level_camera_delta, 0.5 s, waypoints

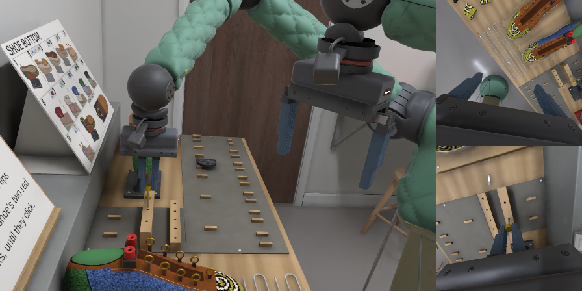R -108 413 725, 0 100 0, -99 0 -11, 13. L 157 207 461, 0 100 0, -74 0 68, 110. Camera 524, 4 40 92, 100 -10 0

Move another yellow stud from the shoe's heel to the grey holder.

R500511501500500500487 L500500500500500500500
